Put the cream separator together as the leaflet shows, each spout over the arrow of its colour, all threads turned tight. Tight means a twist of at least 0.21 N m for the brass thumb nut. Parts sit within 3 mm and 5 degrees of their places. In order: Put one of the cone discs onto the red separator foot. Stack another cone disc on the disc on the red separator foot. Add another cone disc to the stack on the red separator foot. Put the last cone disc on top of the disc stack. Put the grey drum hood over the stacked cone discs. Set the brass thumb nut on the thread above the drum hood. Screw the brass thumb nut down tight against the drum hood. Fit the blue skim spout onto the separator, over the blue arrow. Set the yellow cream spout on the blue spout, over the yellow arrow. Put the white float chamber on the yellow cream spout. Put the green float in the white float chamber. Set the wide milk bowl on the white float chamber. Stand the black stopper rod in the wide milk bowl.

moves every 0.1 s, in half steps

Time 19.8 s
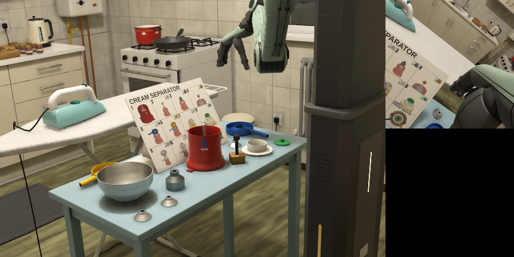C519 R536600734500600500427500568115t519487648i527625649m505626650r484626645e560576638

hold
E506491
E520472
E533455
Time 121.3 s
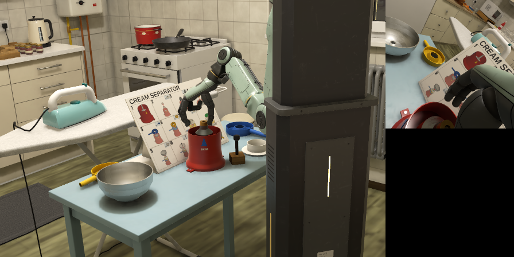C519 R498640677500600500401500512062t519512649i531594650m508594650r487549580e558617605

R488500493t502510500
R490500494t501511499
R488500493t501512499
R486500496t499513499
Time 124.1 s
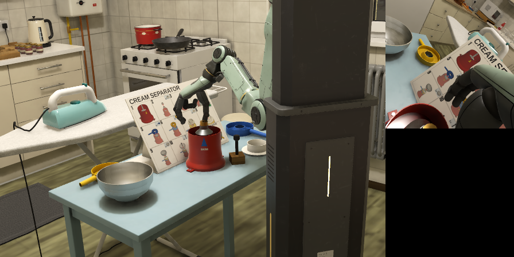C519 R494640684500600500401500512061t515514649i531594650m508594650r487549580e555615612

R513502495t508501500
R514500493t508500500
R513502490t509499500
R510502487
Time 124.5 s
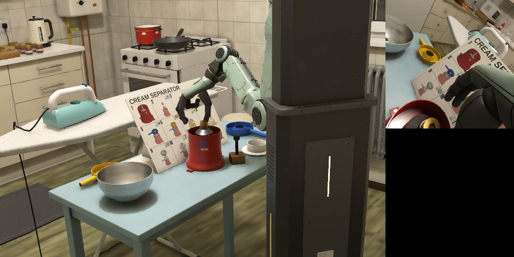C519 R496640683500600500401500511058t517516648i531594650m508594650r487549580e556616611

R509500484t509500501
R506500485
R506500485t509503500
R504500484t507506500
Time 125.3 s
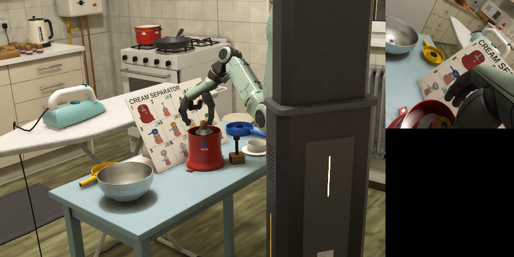C519 R498640679500600500401500512061t524513649i531594650m508594650r487549580e558617607

R493500486t500511499
R491500490t498511499
R490500492t497510499
R488500493t497511499
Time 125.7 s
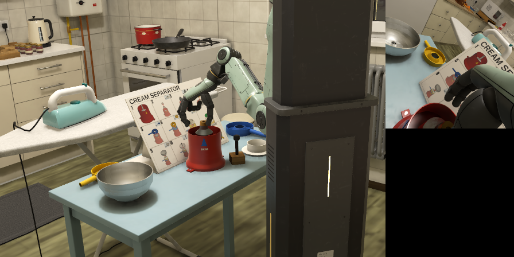C519 R497640676500600500401500512059t523516649i531594650m508594650r487549580e558617605

R487500495t497511499
R487500495t496511499
R487500499
R486498503t495509499
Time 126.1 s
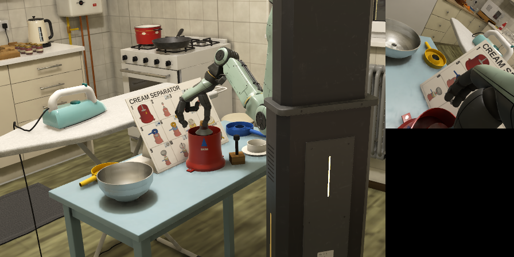C519 R495640674500600500401500512052t523522649i531594650m508594650r487549580e558617604

R487498505t494505499
R490500504t494501499
R490500504t493500500
R489500506t493498500
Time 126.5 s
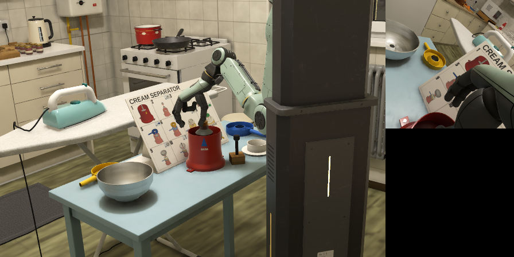C519 R493640674500600500401500512049t522525648i531594650m508594650r487549580e557617605

R491500511t493498500
R492500514t492499499
R491500516t491500499
R493500517t489501499
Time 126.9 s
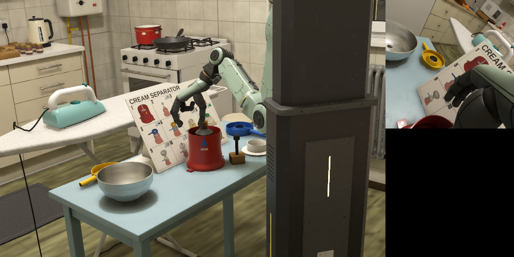C519 R491640675500600499401500513057t524518649i531594650m508594650r487549580e556617606

R494500519t488503499
R496500520t486504499
R499502502500500500500t483506499
R498500499500498500500t481507498
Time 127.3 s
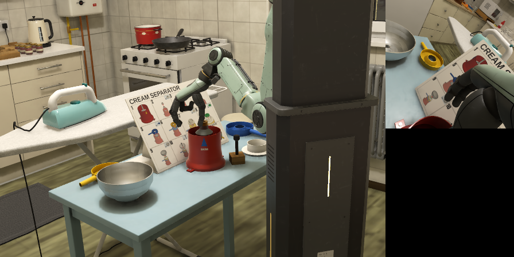C519 R490640676501600499401501515059t524516649i531594650m508594650r487549580e556617607

Rt483507498
Rt484508498
hold
R500500511
R499500508504496502500t484509497
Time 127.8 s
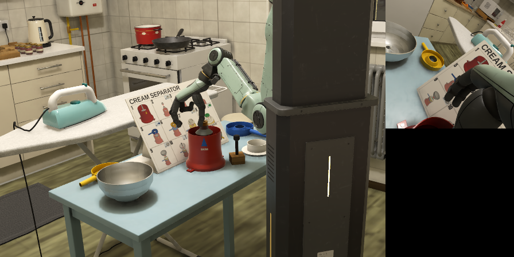C519 R490640675501600498401501514058t521516649i531594650m508594650r487549580e556617606

R500500496t484509497
R505498483502494501500t491506499i500498500m500498500
R522498483t500503500i500499500m500499500
R539498490t506505500i500496500m500496499r500500499
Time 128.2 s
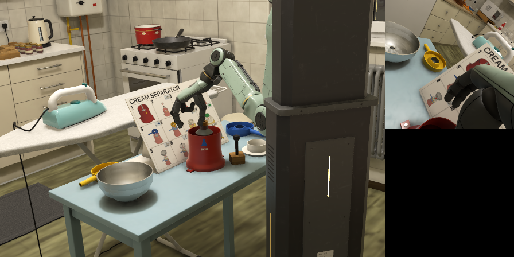C519 R492640672500600500401500513051t514523648i531592650m508593650r487549580e558617603

R549500501t506511499i500492499m500492498r500500496
R548500515t503514498i499492499m500492498
R538502529t501497501i500500501m500501501r500500502
R525502534t500495502i500500501m500500502
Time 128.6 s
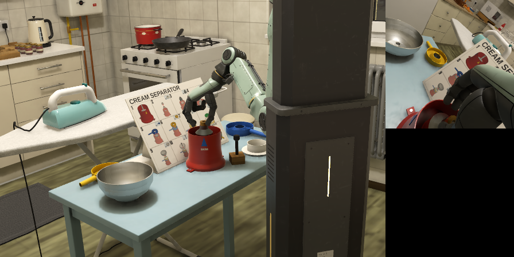C519 R502640675499600500401499512035t520532647i530586650m508586649r487549577e560617603

R514500523t500498501m500500501r500500503
Rt501512498i500494499m500494499r500500498
Rt500501500i500498500m500498500r500499500
Rr500500501
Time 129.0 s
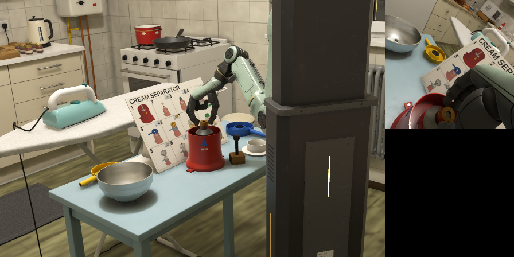C519 R504640678500600500401500512031t520534648i530583650m508584649r487548578e559617605

hold
Rt500497500
R499500502t500499500i500499500m500499500
R499500502
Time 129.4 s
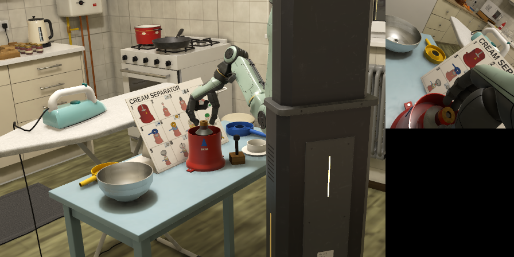C519 R504640678500600500401500512037t519528649i530584650m508584650r487549580e559617605

R497502501t500504500i500496500m500496500
Rt500505500i500494500m500495500
R500500500t500505500i500494500m500495500
Rt500504500i500494500m500495500
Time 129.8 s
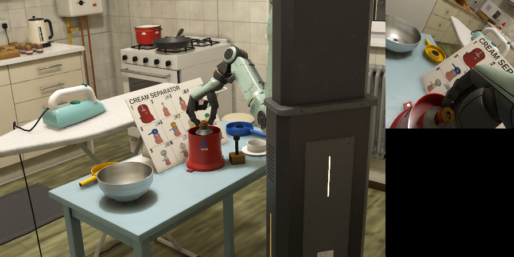C519 R503640678500600500401500512027t520532649i530578650m508579650r487549580e559617605

Rt500504500i500494500m500495500
Rt500499500i500493500m500495500
Rt500501499i500497499m500499499
Rt501511497i499494498m500496498r500500498
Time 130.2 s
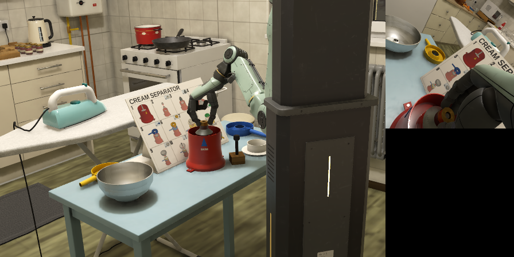C519 R503640678500600500401500512024t519532649i531574651m508575650r487549580e559617605

Rt502522494i498491496m499492496r500500496
Rt503527491i498487495m499489495
R502498501500510500500t503525492r500500496
R500498500500524500500t503525492m500488495r500500497
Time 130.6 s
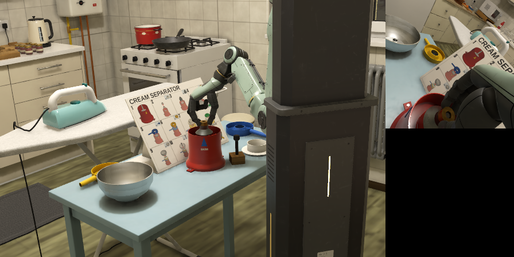C519 R504640678500600500401500515020t519535648i531574650m508576650r487549576e560617604

R500498500500534500500r500500497
R500498500500538500500r500500497
R500498500501538498500
R499498502501538498500t508524492m499486494r500501497
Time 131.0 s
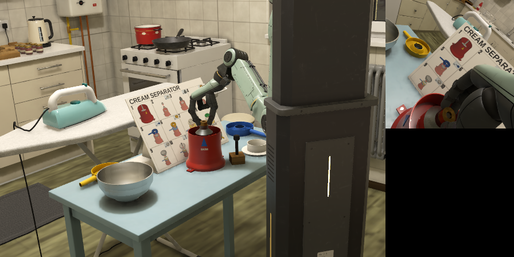C519 R504640678500600499409500541020t514536648i532573650m508576650r487549572e561618597

R501498503502538501500
R501498503502538501500t512525492r500501497
R501498503501540498500t514525493r500501498
R500498500500538500500
